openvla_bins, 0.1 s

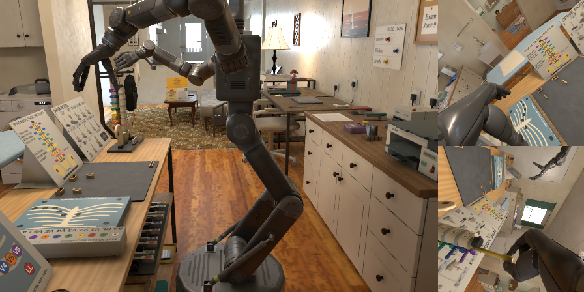R -538 -392 1878, -86 50 9, 3 23 -97, 2, tips 16 34 123, 16 57 125, 7 45 63, -10 43 56, -22 42 51. L -389 -190 1168, 2 97 23, 100 -2 -1, 96, tips 15 12 123, 21 -106 124, 4 -106 125, -13 -107 122, -28 -104 102. Base. Camera 1297, -2 -96 -27

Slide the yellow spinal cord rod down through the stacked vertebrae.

129 139 131 128 128 128 0 128 128 128 128 128 128 128 128 128 128 128 128 128 128 128 128 128 128 128 128 128 255 128 128 128 128 128 128 128 128 128 128 128 128 128 128 128 128 128 128
